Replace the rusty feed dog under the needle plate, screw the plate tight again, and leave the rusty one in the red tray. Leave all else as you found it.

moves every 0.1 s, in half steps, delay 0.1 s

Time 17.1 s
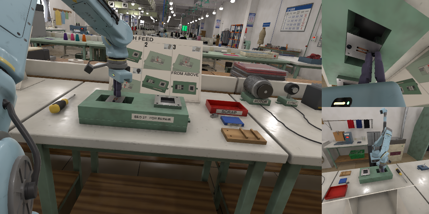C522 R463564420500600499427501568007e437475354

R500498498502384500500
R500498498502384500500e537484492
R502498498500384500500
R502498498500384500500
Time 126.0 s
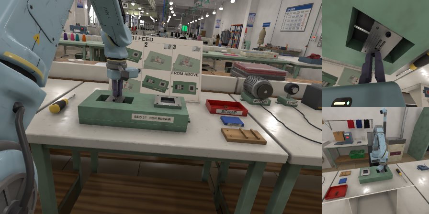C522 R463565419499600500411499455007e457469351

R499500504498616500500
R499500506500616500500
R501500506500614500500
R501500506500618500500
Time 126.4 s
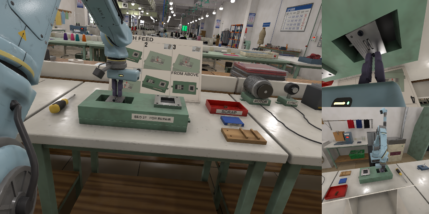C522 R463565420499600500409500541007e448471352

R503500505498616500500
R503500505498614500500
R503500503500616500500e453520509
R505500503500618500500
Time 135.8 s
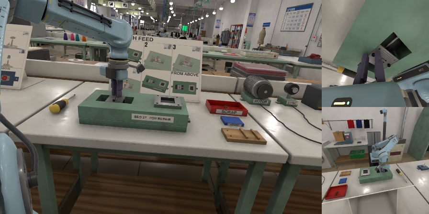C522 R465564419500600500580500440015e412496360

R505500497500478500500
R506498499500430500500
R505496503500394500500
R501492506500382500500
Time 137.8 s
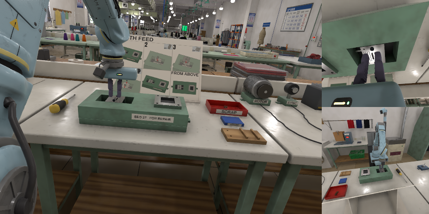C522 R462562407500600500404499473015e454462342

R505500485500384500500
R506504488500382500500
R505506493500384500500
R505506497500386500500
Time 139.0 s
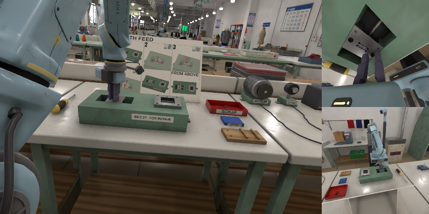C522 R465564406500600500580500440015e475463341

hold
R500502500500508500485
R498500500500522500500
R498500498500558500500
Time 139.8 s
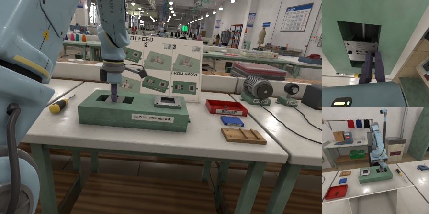C522 R464564405500600500508500400007e467462341

R496500499500618500500
R496500501500616500500
R497500503500618500500
R497500503500616500500
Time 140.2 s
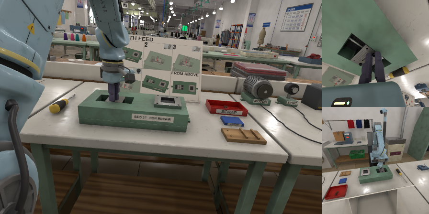C522 R463564406500600500426500432007e459462342

R497500505500614500500e456506506
R499500504498616502500
R499500504498614500500
R499500506500616500500
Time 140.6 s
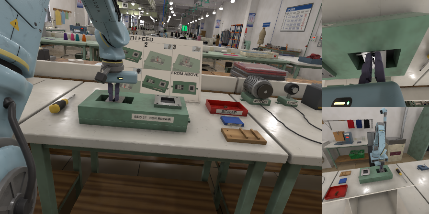C522 R463564406499600499401500513007e450463343

R501500506500618500500
R503500505500616500500
R503500505500616500500
R503500503500614500500e453518511
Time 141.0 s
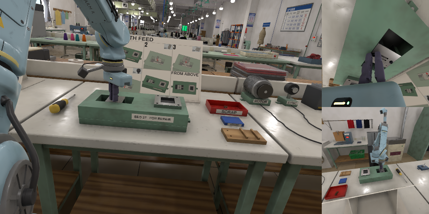C522 R463564407500600499448500585007e441465345

R505500503500616500500
R505500503500618500500
R504500501500618500500
R504500501500616500500
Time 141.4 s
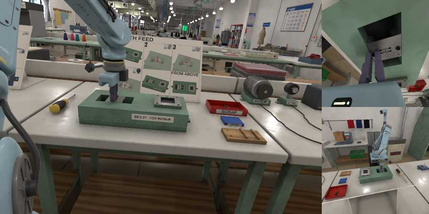C522 R464564407500600499534501594007e431470347

R504500499500614500500
R504500499500614500500
R503500497500616500500
R503500497500618500500e444546515
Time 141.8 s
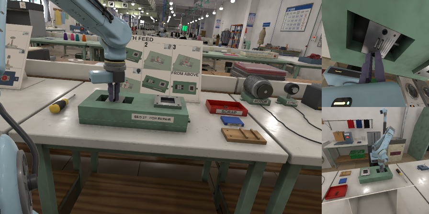C522 R465564407499600499594501534007e420477349

R501500496500616500500
R501500496500616498500
R501500496500612498500
R500500498500570498500
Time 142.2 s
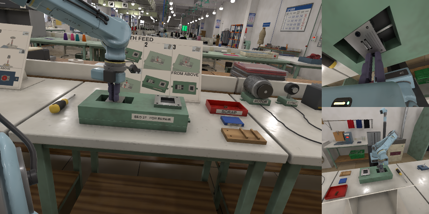C522 R465564406499600499591500458007e412485352

R500500498500526500500
hold
hold
R504500501500450500510
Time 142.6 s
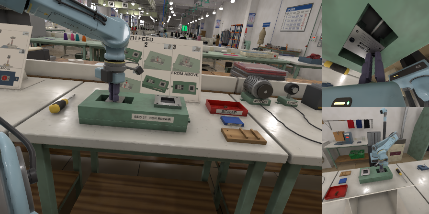C522 R464564406499600500580500440007e408489353

R507502503500400500508
R507502505502382500500
R501498506502382500500
R499498506500382500500
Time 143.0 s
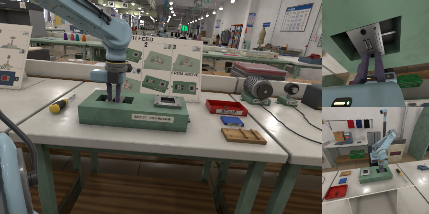C522 R465564407500600500599500517015e418479350

R497498507500382500500
R495498505500382500500
R493498506500382500500
R493500504500382500500
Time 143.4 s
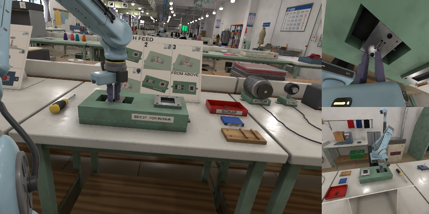C522 R465564408500600500547500588015e429471348

R494500501500384500500
R494500499500382500500
R494500499500384500500
R493500497500382500500
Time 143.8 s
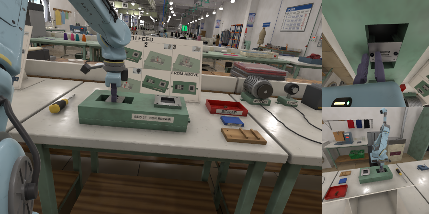C522 R463564408499600500462500592015e440466346

R495500495500382500500
R495498495500382498500
R496498493500380498500
R498500492500382500500
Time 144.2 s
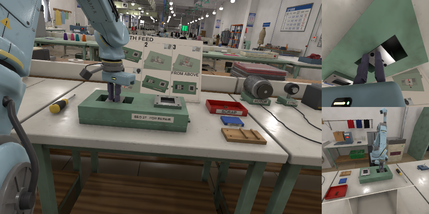C522 R462564407500600499404500527015e449463344

R500502492500384500500
R501500494500382500500e533492492
R503498493502384500500
R505500493502384500500
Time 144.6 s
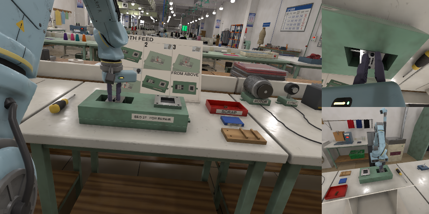C522 R462564405500600500419500441015e457462342

R507500494500384500500
R507500496500384500500
R508500498500386500500
R506500501500388500500
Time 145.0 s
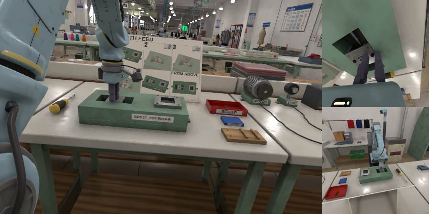C522 R464564404500600500494500400015e466461341

R507502503500390500500
R507502503500388500500
R503500505500388500500
R501498504500424500500
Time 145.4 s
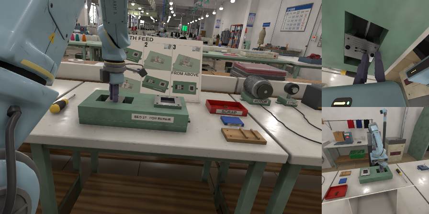C522 R465564405500600499571500429015e474463341

R500500502500468500500
hold
hold
R500500500500508500485
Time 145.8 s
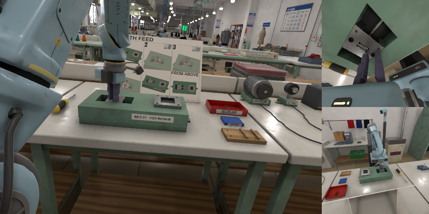C522 R465564406500600499580500440015e476463341

R498500500500522500500
R496500499500558500500
R497500497500594500500e463492498
R497500497500612500500
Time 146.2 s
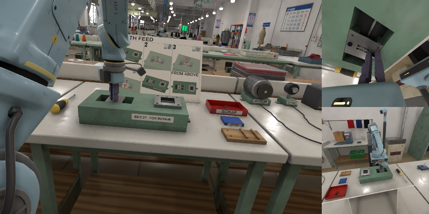C522 R464564406500600500550500413007e471463341

R495500497500618500500
R496500499500616502500
R496500501498616500500
R496500501498616500500
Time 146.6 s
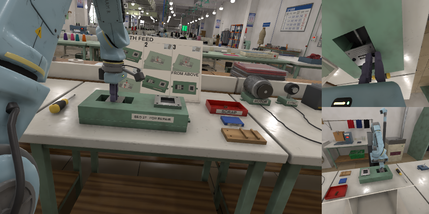C522 R464564405499600500463499407007e463462342

R497500503500614500500
R497500503500616500500
R497500505500616500500
R497500505500618500500
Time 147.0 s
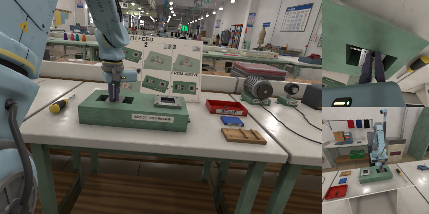C522 R463564406500600500405500470007e455462342

R499500506498616500500e455508508
R499500506498614502500
R501500506500616500500
R503500505500616500500
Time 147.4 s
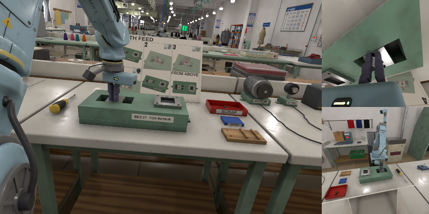C522 R463564407500600499417500555007e446464344

R503500505500614500500
R503500503500616500500
R505500503500616500500
R505500503500616500500e451522511
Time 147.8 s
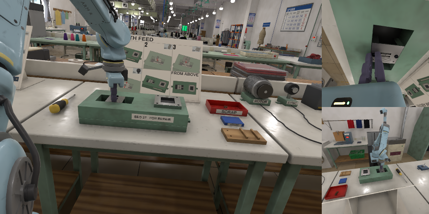C522 R464564407499600499490500599007e437467346

R504500501500616500500
R504500501500618500500
R504500499500614500500
R504500499500614500500
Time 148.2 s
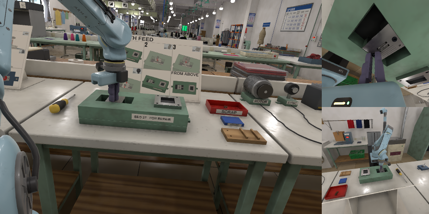C522 R464564407499600499571501571007e426473348

R503500497500616500500
R503500497500616500500
R501500496500616498500
R501500496500616498500
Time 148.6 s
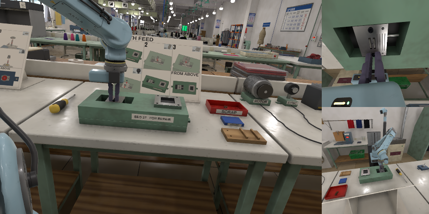C522 R465564407499600499600501491007e415481351

R499500496500612498500
R500500498500570500500
R500500498500526500500
hold
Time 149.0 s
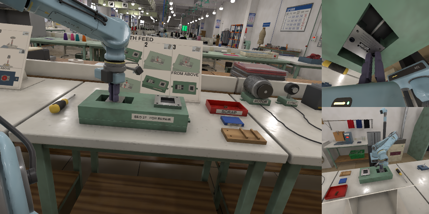C522 R464564406499600500580500440007e409488353

hold
R504500501500450500510e516482496
R507500503500400500508
R507500505500382500500
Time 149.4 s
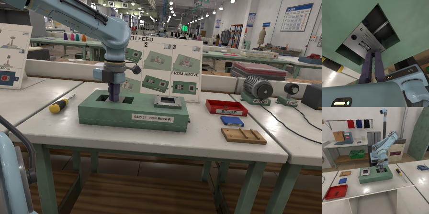C522 R465564406499600499596500473014e413484352

R501500506502382500500
R499500506500384500500
R497498507500382500500
R495498507500382500500
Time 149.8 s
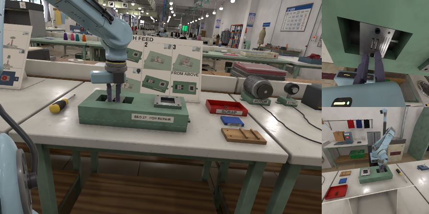C522 R465564408500600500581500558015e424474349

R495498503500382500500
R495500503500384500500
R492500502500382500500
R492500500500384500500
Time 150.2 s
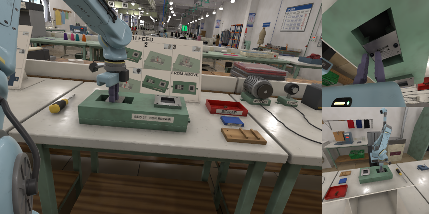C522 R464564408500600500504500600015e435468347

R493500497500384500500
R495498497500386500500
R493498495500384500500
R495500495500382500500
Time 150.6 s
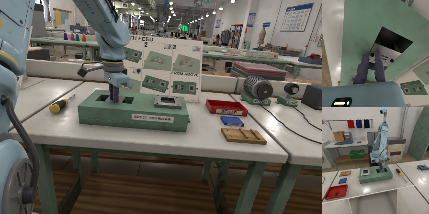C522 R463564408499600500425500566015e445464345

R497500495500382500500
R499500494500384500500
R500500492502382500500e533492490
R502500491502382500500
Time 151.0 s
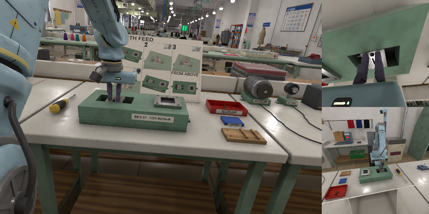C522 R462564406499600500401499483015e453462343

R502500491500382498500
R505500495500382498500
R505500497500384500500
R507500496500386500500
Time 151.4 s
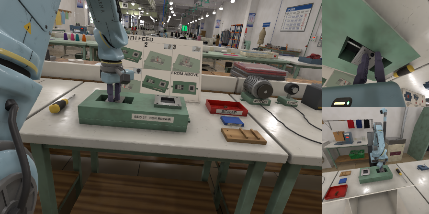C522 R463564405500600499453499412015e462462342

R507500496500390500500
R506500499500388500500
R508500500500388500500
R505502503500390500500
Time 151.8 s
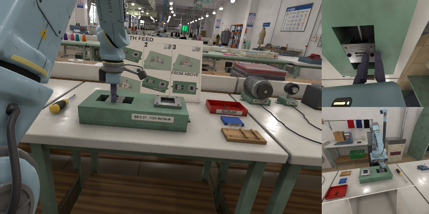C522 R465564405500600499535499407015e470462341

R503500505500390500500
R501500506500424500500
R503500503500466502500
hold
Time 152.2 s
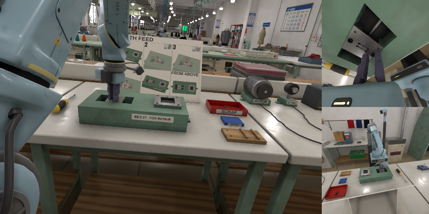C522 R465564405500600500580500440015e476464341

hold
R498500500500510500485
R498500500500524500500
R496500499500558500500
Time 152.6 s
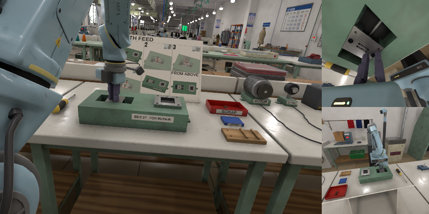C522 R465564406499600500575501434008e475463341

R497500497500592500500
R497500497498610500500
R495500497498616500500
R496500499500616500500e453496501
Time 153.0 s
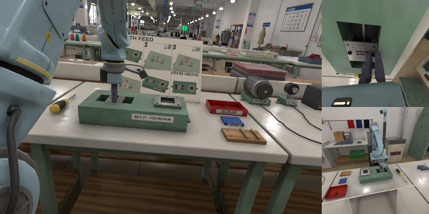C522 R464564405499600500507500400007e468462341

R496500499500616500500
R496500501498616500500
R497500503498618500500
R497500503500616500500
